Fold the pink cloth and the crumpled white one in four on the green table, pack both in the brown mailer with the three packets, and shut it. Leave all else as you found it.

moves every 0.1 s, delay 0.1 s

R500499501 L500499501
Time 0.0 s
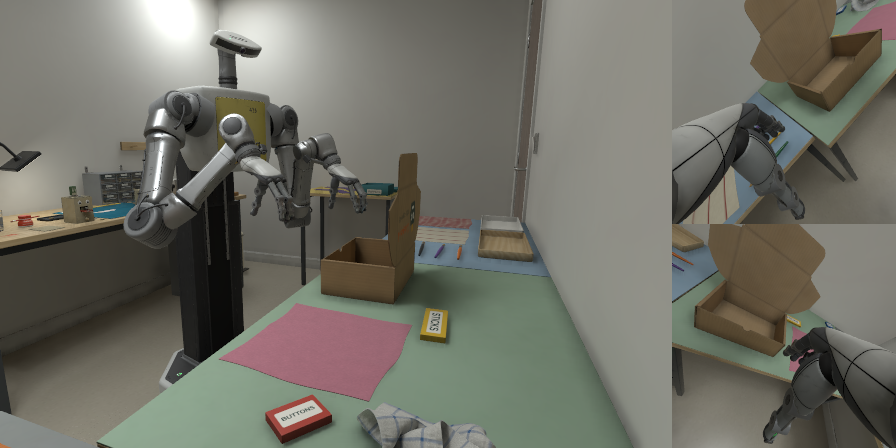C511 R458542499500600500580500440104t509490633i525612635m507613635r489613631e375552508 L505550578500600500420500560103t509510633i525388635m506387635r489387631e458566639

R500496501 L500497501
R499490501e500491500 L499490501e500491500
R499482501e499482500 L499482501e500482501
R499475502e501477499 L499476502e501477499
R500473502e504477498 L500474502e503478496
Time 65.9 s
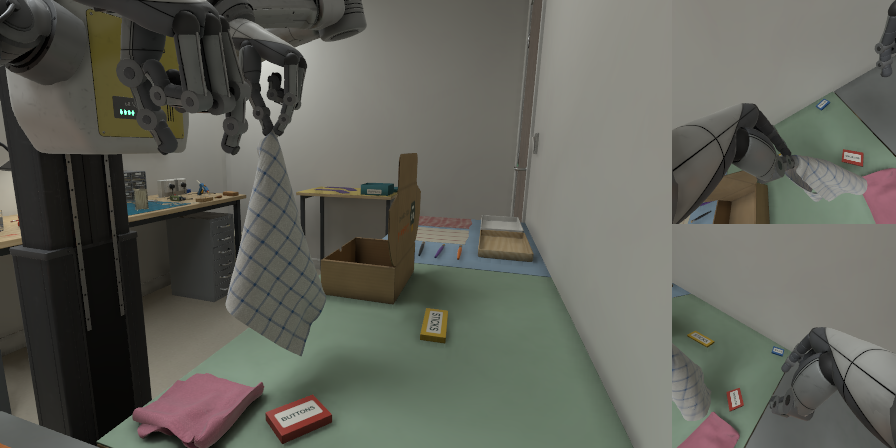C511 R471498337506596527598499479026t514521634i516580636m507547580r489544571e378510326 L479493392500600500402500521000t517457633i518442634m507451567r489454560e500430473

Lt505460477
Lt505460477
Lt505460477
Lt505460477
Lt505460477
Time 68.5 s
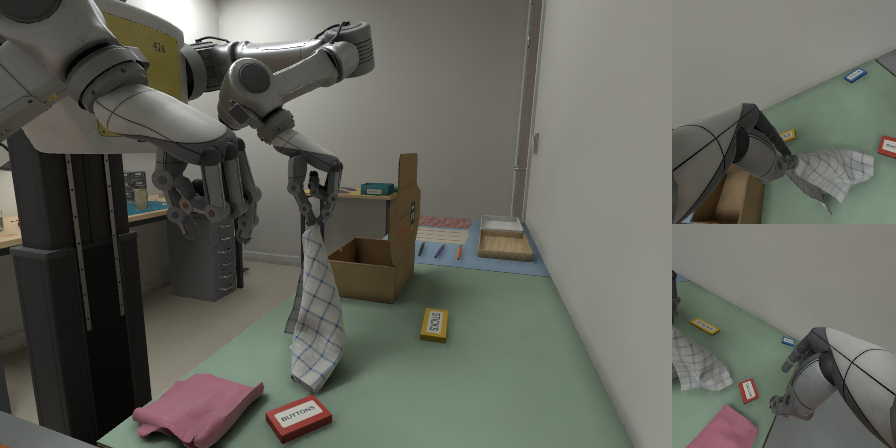C511 R470521350506597525597500477026t514521634i516580636m507547580r489544571e371524337 L492529410500600500400500500000t517457633i518442634m507451567r489454560e506447483

R498523535497503501500 L523526529500501500500t505460477
R499522537497504501500 L520523529500502500500t505460477
R500522540498504501500 L516522531499503500500t505460477
R500521541498503501500 L513521533499503500500t505460477
R500520541497503501500 L511520533500504500500t505460477e503507532
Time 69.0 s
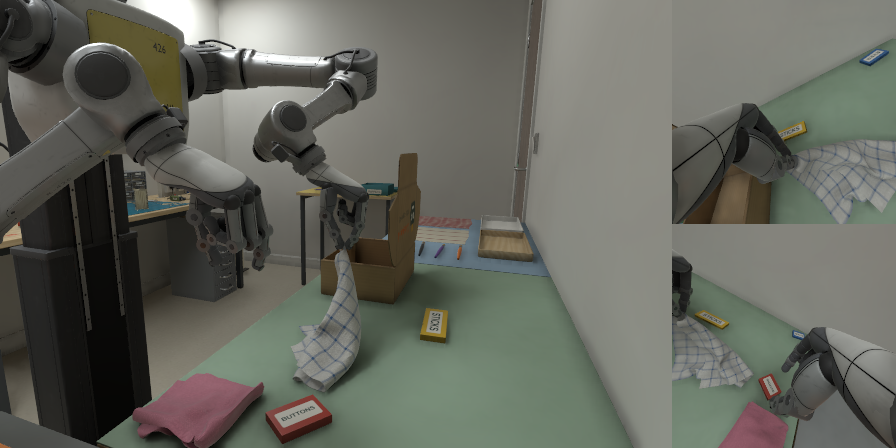C511 R469535371506598520595500469026t514521634i516580636m507547580r489544571e371535350 L505544428500600500400500504000t517457633i518442634m507451567r489454560e510456501

R501520540 L509519532500504499500t505460477e501507528
R501521538499502500500 L507519531500504499500t505460477e500509529
R501522537 L506520531500504500500t505460477e499509530
R501522536 L504520530500504500500t505460477e498510528
R502521534499500501500 L503519529499504500500t505460477e497509528
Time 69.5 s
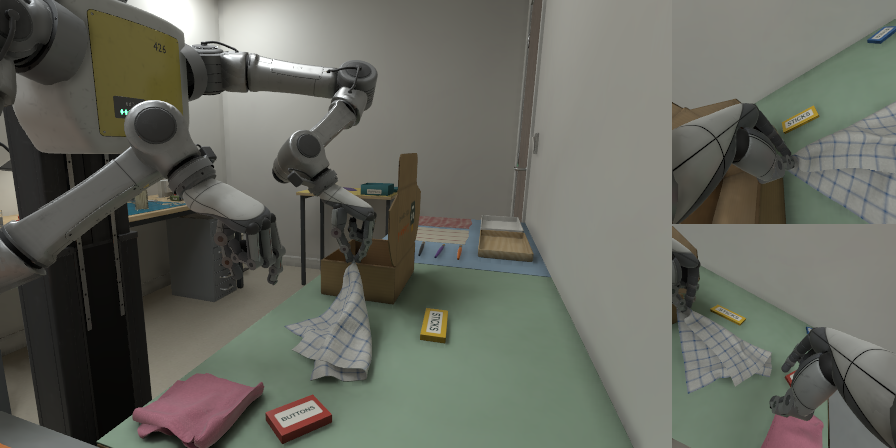C511 R470547392507598516594499466026t514521634i516580636m507547580r489544571e372543365 L509556445500600500401500511000t517457633i518442634m507451567r489454560e511461518

R502522533 L502520528499505500500t505460477e496509526
R501517526 L501515522500504500500t505460477
R500508513501500499500 L500506511t505460477
Lt505460477
Lt505460477
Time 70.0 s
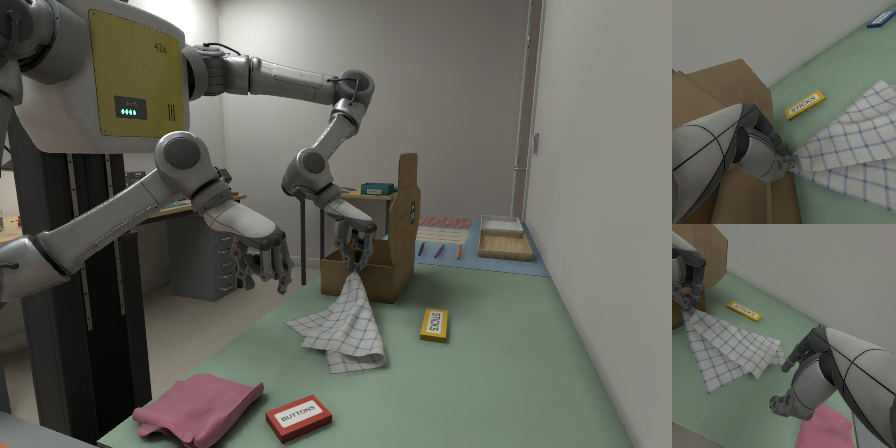C511 R471556405506599516594500466026t514521634i516580636m507547580r489544571e372547375 L510563456500600500402500517000t517457633i518442634m507451567r489454560e509465530

Lt505460477
Lt505460477
L500499500t505460477
R499499499 L501500499t505460477
L501500499t505460477
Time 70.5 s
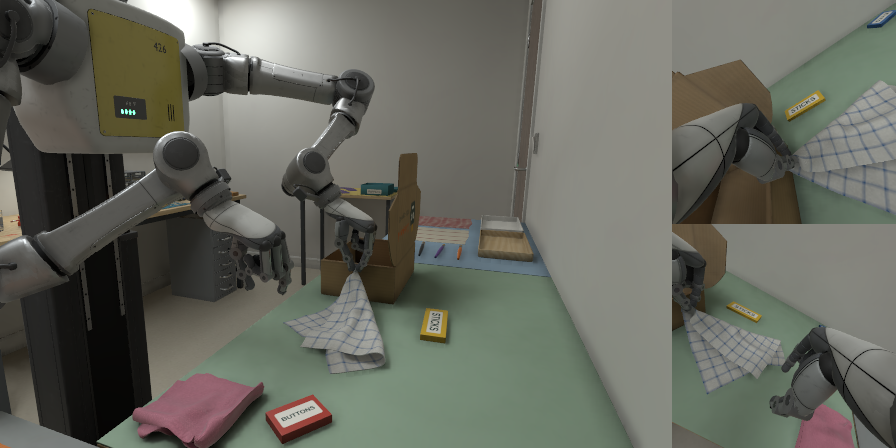C511 R471556404506598516594500466026t514521634i516580636m507547580r489544571e372547375 L511563455500600500402500517000t517457633i518442634m507451567r489454560e509465530

R499500499 Lt505460477
Lt505460477
Lt505460477
R501501500 Lt505460477
R512510503498502498500 Lt505460477
R525521505496504496500 Lt505460477
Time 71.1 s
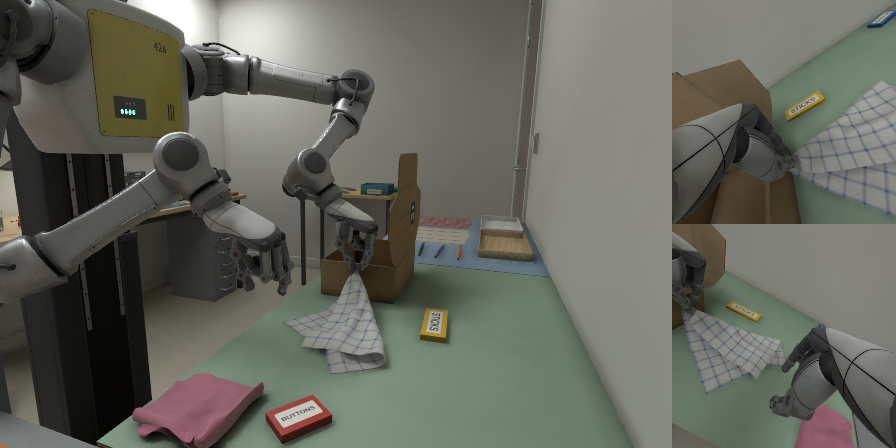C511 R471556404506598516594500466026t514521634i516580636m507547580r489544571e372547374 L511563455500600500402500517000t517457633i518442634m507451567r489454560e509465530

R532527507495504495500 Lt505460477
R533528507494504495500 Lt505460477
R532527507494505494500 Lt505460477
R530527507495505494500 Lt505460477
R520524505497503496500 Lt505460477
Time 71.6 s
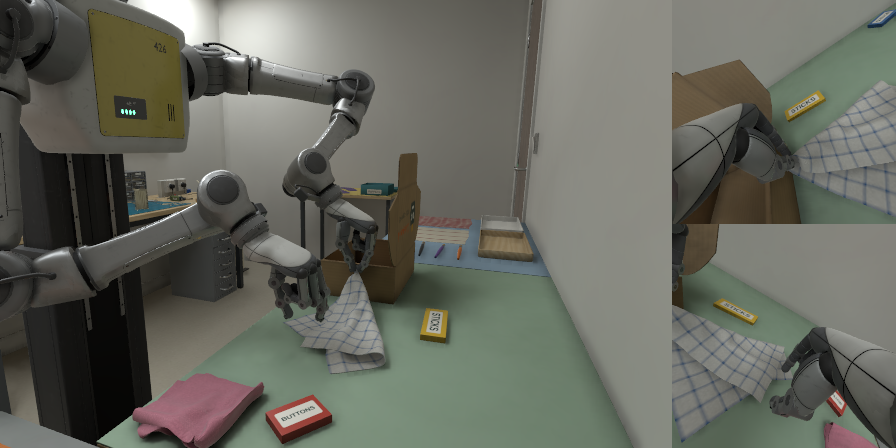C511 R488570407515599506590489459026t514521634i516580636m507547580r489544571e379549383 L511563455500600500402500517000t517457633i518442634m507451567r489454560e509465530

R508520502 Lt505460477
R501516501e499501499 Lt505460477
R498514500500500499500 Lt505460477
R494508502499502499500 Lt505460477
R489502506500505499500e496501503 Lt505460477
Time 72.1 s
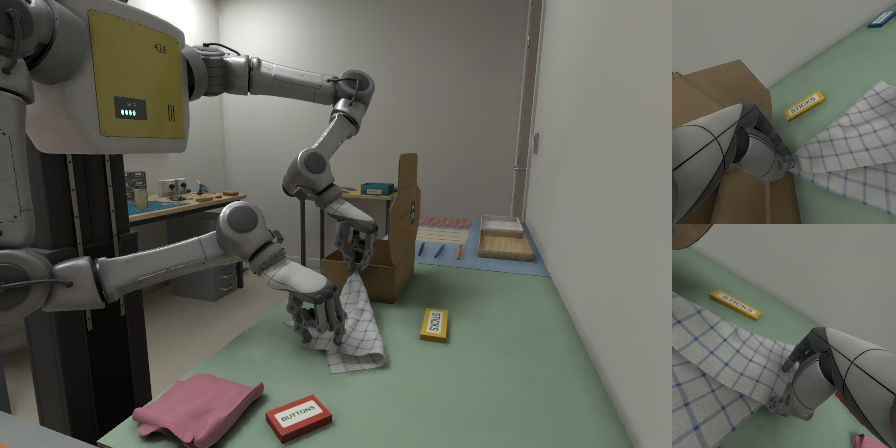C511 R494581408518598503589485457026t514522634i516580636m507547580r489544571e381550386 L511563455500600500402500517000t517457633i518442634m507451567r489454560e509465530

R486501508500506500500e497499497 Lt505460477
R485500507500506500500e496500500 Lt505460477
R485500507500506500500t499496501e493502507 Lt505460477
R485500508500505500500e495502504 Lt505460477
R485500509500505500500t499495501e498500498 Lt505460477
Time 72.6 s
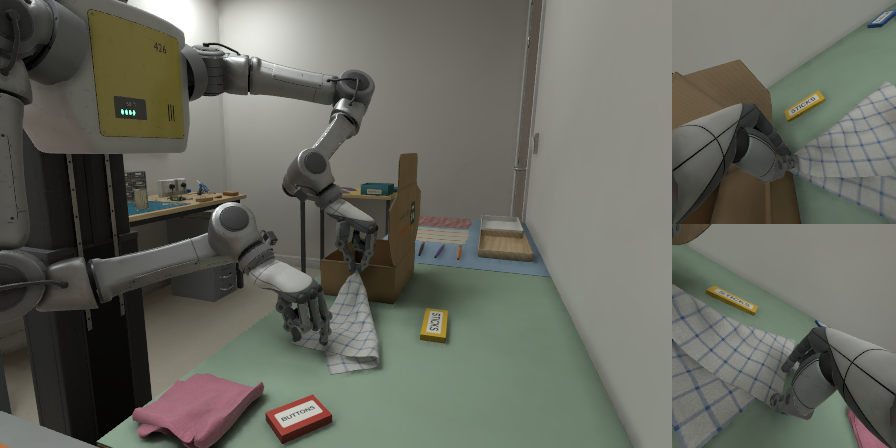C511 R488581411519598501584484448023t514524633i516580636m507547580r489544571e377550387 L511563455500600500402500517000t517457633i518442634m507451567r489454560e509465530

R486501507500506500500t499495501e498500500 Lt505460477
R490501504 Lt505460477
Rt499494501 L499499500t505460477
Lt505460477
Rt499493501 Lt505460477
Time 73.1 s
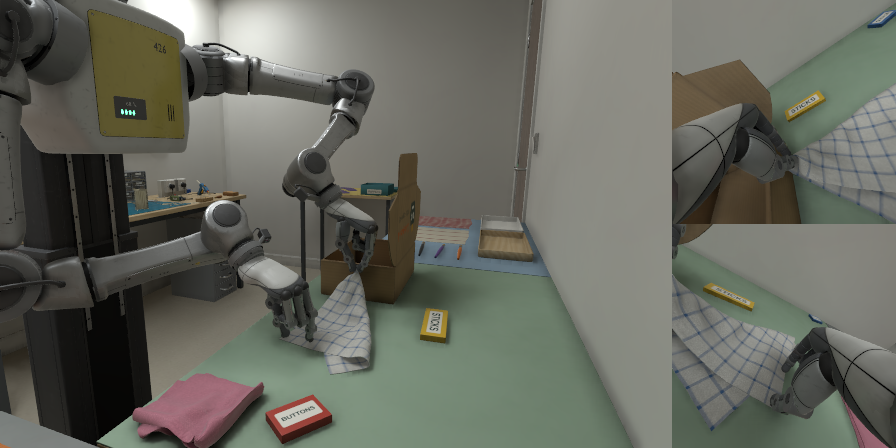C511 R482581414519598499580484442023t514524634i516580636m507547580r489544571e375550388 L511563455500600500402500517000t517457633i518442634m507451567r489454560e509465530

R499500500500500501500t499497501i500497500 Lt505460477
R499497500501499503500t500501500i501495499 Lt505460477
R500494501503498505500t501510498i502487497m500500498r500500498 Lt505460477
R501495502505496507500t500502499i500497499m499500500r500499500 Lt505460477
R502499502506495509500t500508499i500493499m500500499r500500499 Lt505460477
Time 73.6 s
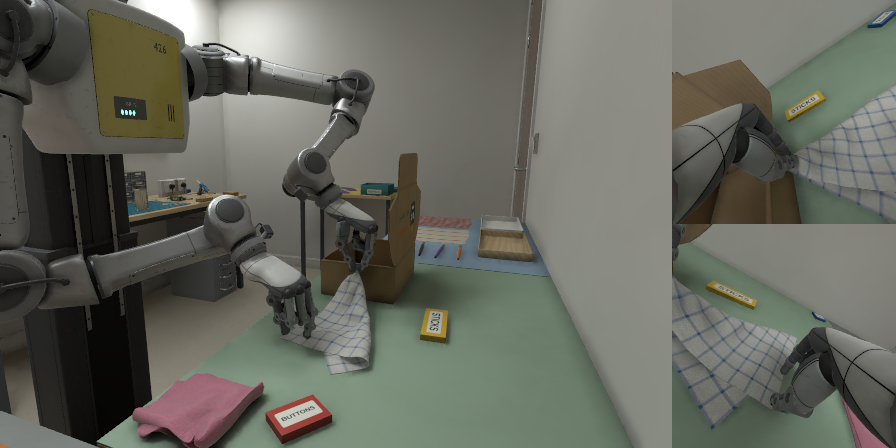C511 R482580414513599503582491443015t515528633i517571634m507547579r489544570e377550388 L511563455500600500402500517000t517457633i518442634m507451567r489454560e509465530

R501500501505496507500t499496501i499505502m500500501r500500501 Lt505460477
Ri499504501 Lt505460477
R499498499500500500500r500500501 Lt505460477
Lt505460477
R498500500i500501500 Lt505460477
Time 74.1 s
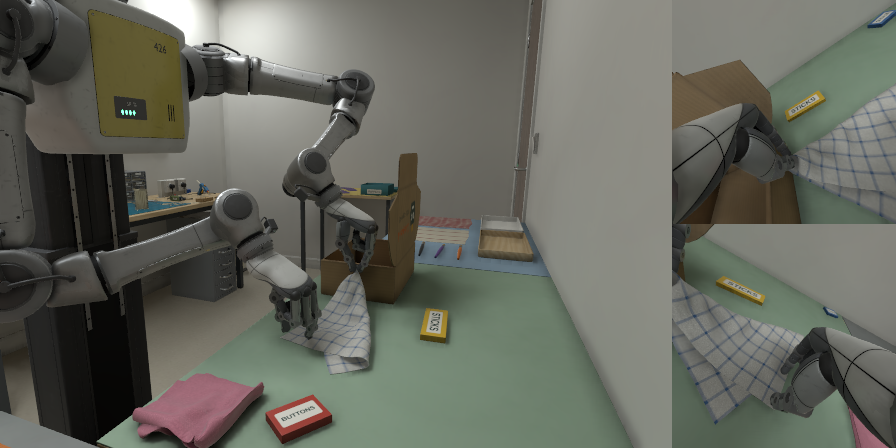C511 R483580415505599509585500447019t515526634i516575635m507547580r489544571e380550387 L511563455500600500402500517000t517457633i518442634m507451567r489454560e509465530

R499505500 Lt505460477
R499509500 Lt505460477
R499507500 Lt505460477
Lt505460477
Lt505460477
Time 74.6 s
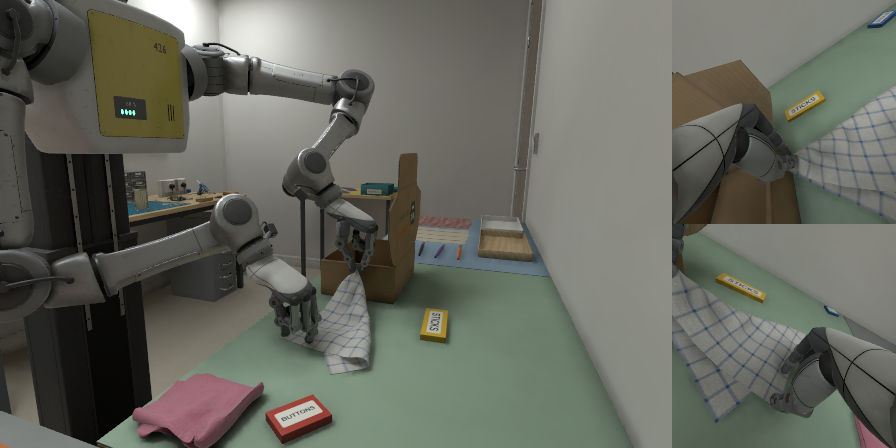C511 R483582415506599509585500447020t514525634i516576635m507547580r489544571e380550387 L511563455500600500402500517000t517457633i518442634m507451567r489454560e509465530

Lt505460477
Rt500501500i500499500 Lt505460477
Rt501505500i500496500 Lt505460477
Lt505460477
Ri500495500 Lt505460477
Rt501505500i500494500 Lt505460477
Rt501505500i500494500 Lt505460477
Ri501493500 Lt505460477
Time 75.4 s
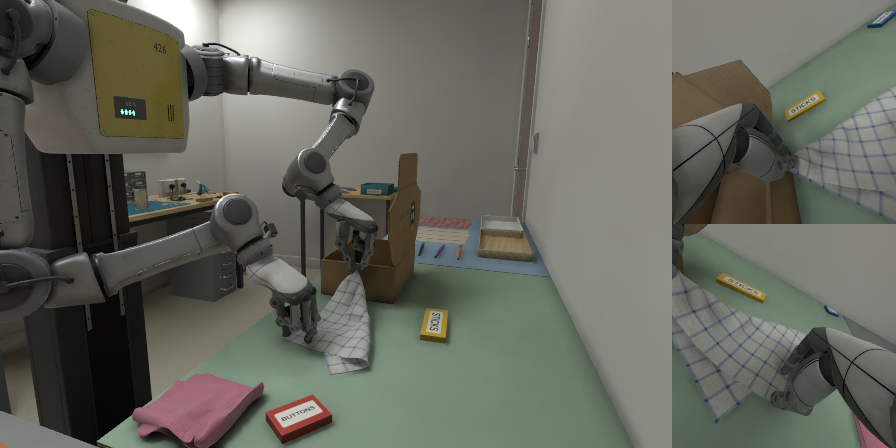C511 R483582415506599509585500447016t515529634i516574636m507547580r489544571e380550387 L511563455500600500402500517000t517457633i518442634m507451567r489454560e509465530

R498502500t501504500i501492499 Lt505460477
Rt501504500i500497499 Lt505460477
Rt501504500 Lt505460477
Rt501505500 Lt505460477
Rt501505500 Lt505460477
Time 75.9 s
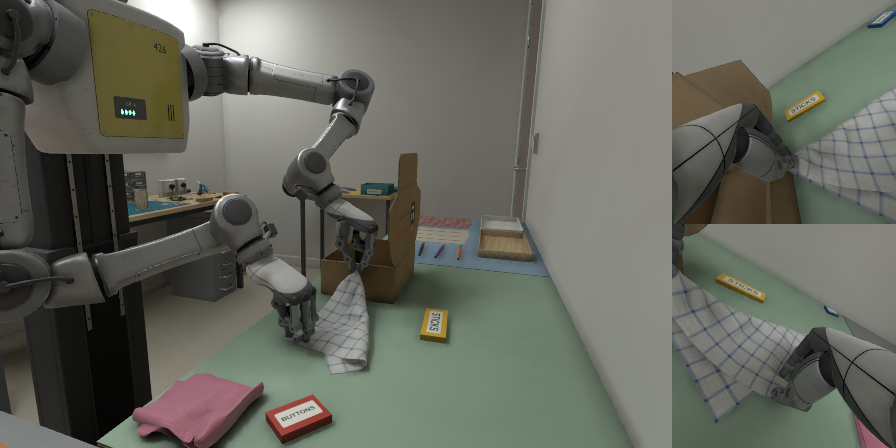C511 R483582415506599508585499447008t516534634i517569636m507547580r489544571e380550387 L511563455500600500402500517000t517457633i518442634m507451567r489454560e509465530

Rt501505500 Lt505460477
Rt500502499i500499500 Lt505460477
Rt502518494i503484495m500500499r500500499 Lt505460477
Rt504534485i506469487m500500496r500500497 Lt505460477
Rt506542477i508461478 Lt505460477
Rt504536479i507467480m500500496r500500497 Lt505460477
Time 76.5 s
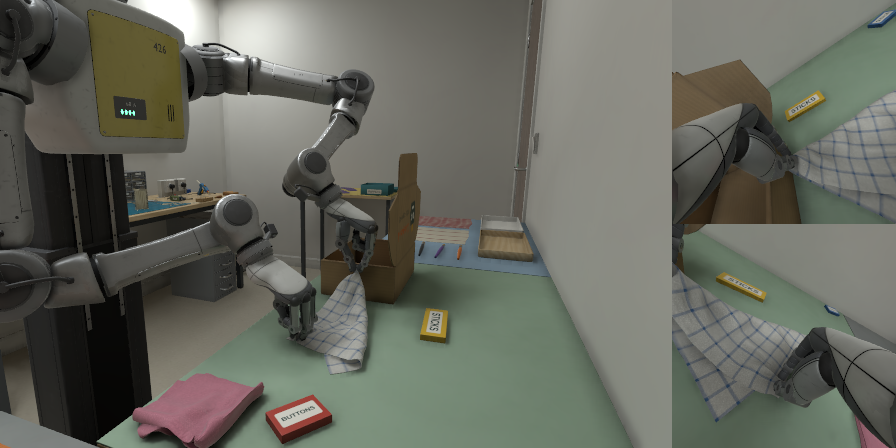C511 R483583415505599509585500447000t518544632i518560633m507547579r489544570e380550387 L511563455500600500402500517000t517457633i518442634m507451567r489454560e509465530

Rt504536479m500500497r500500497 Lt505460477
Rt504536479i507466480m500500497r500500497 Lt505460477
Rt505536479m500500497r500500497 Lt505460477
Rt505536479i507465479m500500497r500501497 Lt505460477
Rt505537479m500500497r500501497 Lt505460477
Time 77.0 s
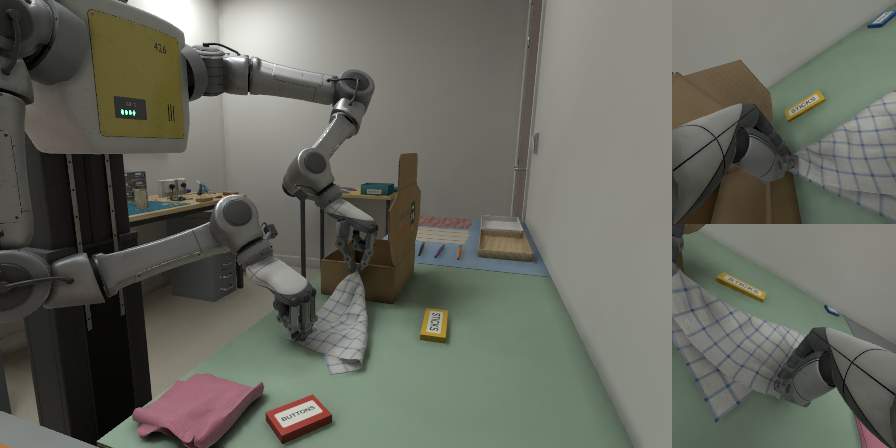C511 R483583415506599509585500447000t518545632i518561633m507547573r489544565e380550387 L511563455500600500402500517000t517457633i518442634m507451567r489454560e509465530

Rt505537479m500500497r500501497 Lt505460477
Rt505537479i507464479m500500497 Lt505460477
Rt505537478m500501497r500501498 Lt505460477
Rt505537478 Lt505460477
Rt505537478i507463478r500502499 Lt505460477
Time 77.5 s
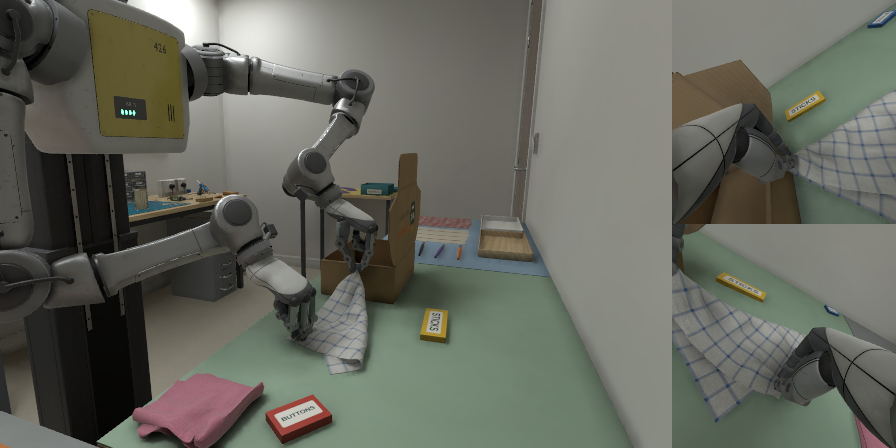C511 R483583415506599509585500447000t518546632i518561634m507548569r489545561e380550387 L511563455500600500402500517000t517457633i518442634m507451567r489454560e509465530

Rt505537478 Lt505460477
Rt505537478 Lt505460477
R498500500t505537478 Lt505460477
Rt505537478 Lt505460477
R499500500t505537478 Lt505460477
Rt505537478 Lt505460477
Rt505537478 Lt505460477
R499498499t505537478 L499498499t505460477
R500483493501499500500t505537478e505498490 L498488496500501500500t505460477
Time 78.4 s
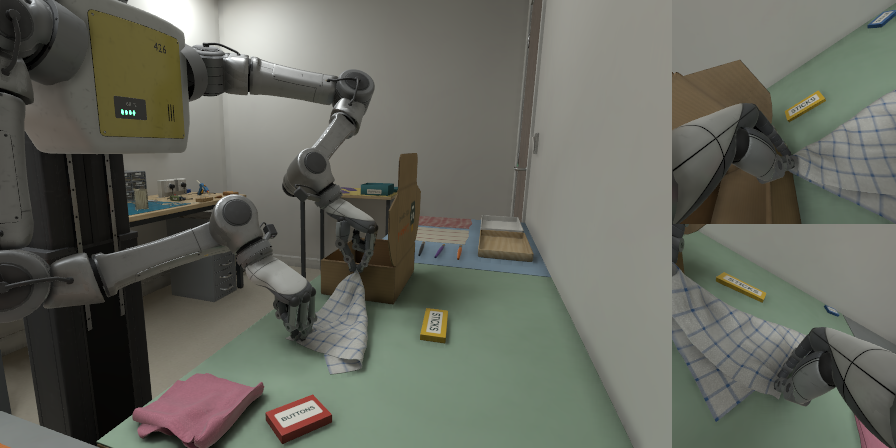C511 R482583415506599509585500447000t518546632i518561634m507548568r489547560e379550387 L511563455500600500402500517000t517457633i518442634m507451567r489454560e509465530

R501465486502497499500t505537478e508496483 L496475493499503500500t505460477
R502456482502496498500t505537478e510494482 L495469491499503500500t505460477
R501455482502496499500t505537478e512494483 L496468490499503500500t505460477
R502455483502496499500t505537478e516493484 L496469490499503501500t505460477
R502456483502497499500t505537478e517492484 L496469490499503501500t505460477
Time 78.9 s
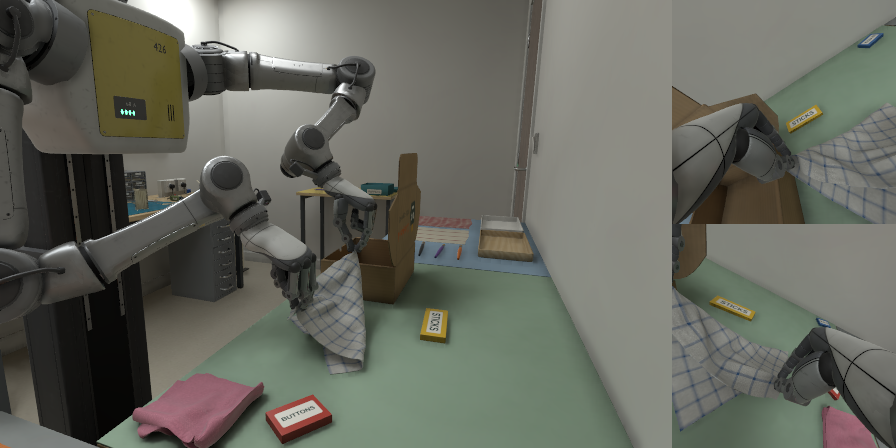C511 R484563407507599512588500452000t518546632i518561634m507548568r489547560e383548380 L510549451500600498402501522000t517457633i518442634m507451567r489454560e510456530

R503455482502497499500t505537478e520491484 L497469490500503500500t505460477
R504456481502496499500t505537478e522490484 L498469490500503500500t505460477
R506457481502496499500t505537478e526488484 L500469489500503500500t505460477
R509457481501497500500t505537478e529486484 L503468488500503500500t505460477
R512458481500497500500t505537478e532483484 L507469486500503500500t505460477
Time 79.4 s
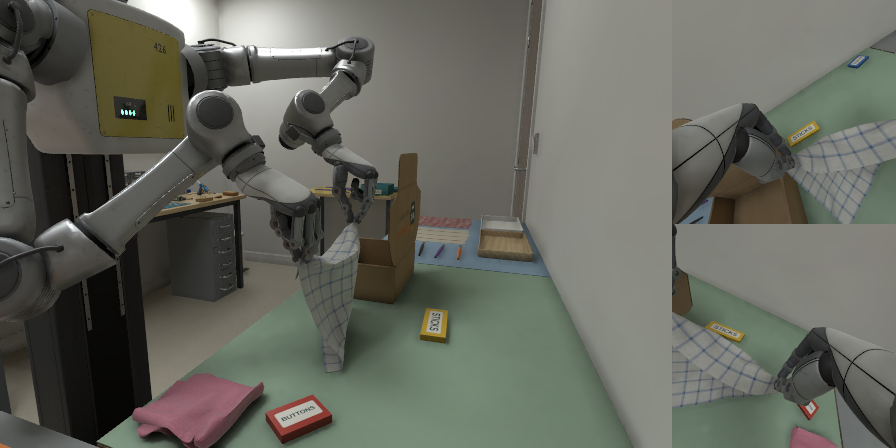C511 R487539397508598517591500458000t518546632i518561634m507548568r489547560e393543371 L509533445500600497404500528000t517457633i518442634m507451567r489454560e510443529

R515460480500497500500t505537478 L510470486501503500500t505460477
R517461480500497500500t505537478 L512469485501503500500t505460477
R519462480500497500500t505537478 L513470484501502499500t505460477e496475491
R522468480500497500500t505537478 L517475484502502499500t505460477
R526476479500497499500t505537478 L521482484503502499500t505460477
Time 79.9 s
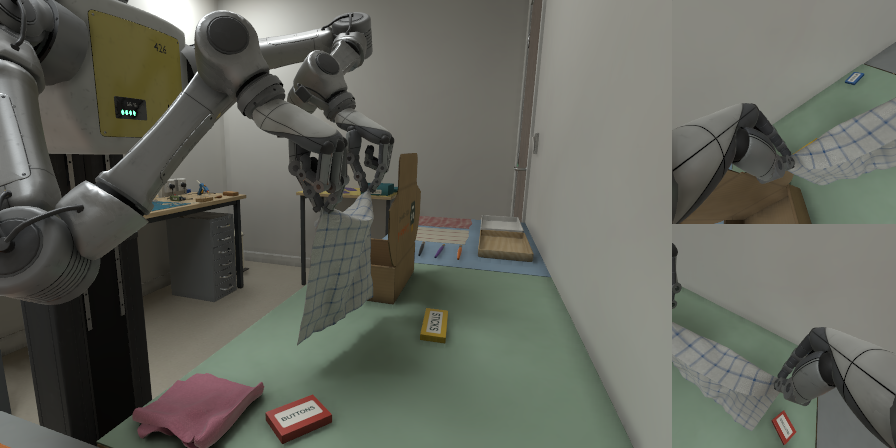C511 R496518386507598518593500463000t518546632i518561634m507548568r489547560e411533363 L516517436500600499405500532000t517457633i518442634m507451567r489454560e508429526

R529488482t505537478 L526492484503502499500t505460477
R531500485t505537478 L529502486503501498500t505460477e502502482
R531508488t505537478 L530508488503500498500t505460477e503507482
R528511490t505537478 L528510489503500498500t505460477e503509482
R517507494t505537478 L517507494t505460477e502508488
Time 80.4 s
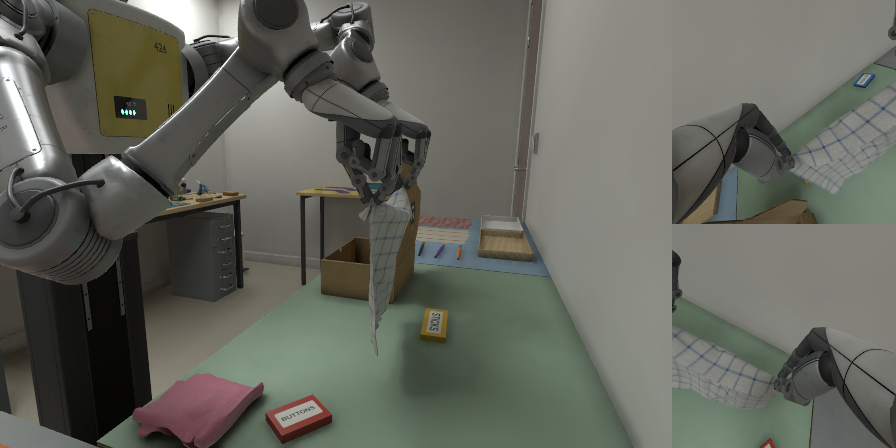C511 R513516377506598518594500466000t518546632i518561634m507548568r489547560e421524359 L532516429501600506406499534000t517457633i518442634m507451567r489454560e508426517

Rt505537478 Lt505460477e501504496
Rt505537478 Lt505460477
Rt505537478 Lt505460477
Rt505537478 Lt505460477
Rt505537478 L500500500t505460477
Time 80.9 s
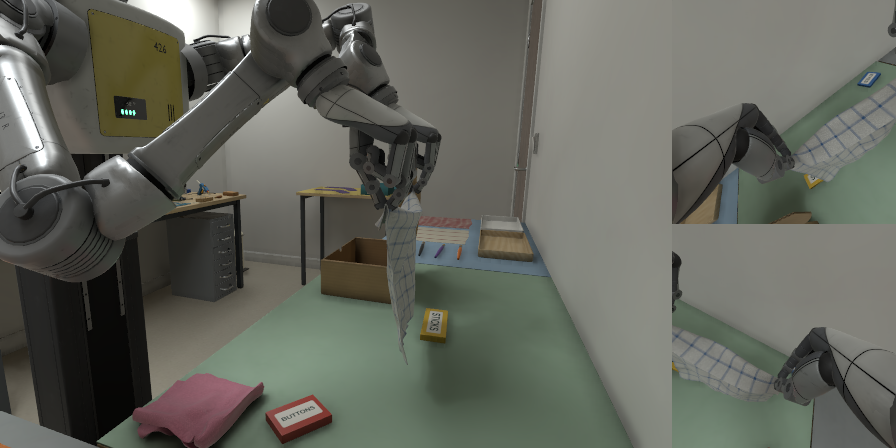C511 R516517376507598518594499466000t518546632i518561634m507548568r489547560e422523359 L535517428502600506406500534000t517457633i518442634m507451567r489454560e508428515

R500501500t505537478 L500501499t505460477
R500501501t505537478 Lt505460477
Rt505537478 Lt505460477
Rt505537478 L499499501t505460477
Rt505537478 Lt505460477
